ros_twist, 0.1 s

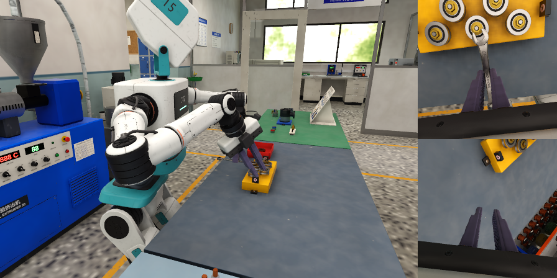R 440 -189 157, 42 34 -84, 69 48 54, 22. L 351 109 77, 0 0 -100, -16 -99 0, 12. Base. Camera 421 -1019 497, -16 95 -28, 99 17 0

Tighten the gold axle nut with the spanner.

right_twist: {linear: {x: 0.000, y: 0.000, z: 0.000}, angular: {x: 0.00, y: 0.00, z: 0.00}}
right_gripper: {position: 0.022}
left_twist: {linear: {x: 0.034, y: 0.005, z: 0.003}, angular: {x: 0.00, y: 0.00, z: 0.00}}
left_gripper: {position: 0.000}
cmd_vel: {linear: {x: 0.000, y: 0.000}, angular: {z: 0.00}}
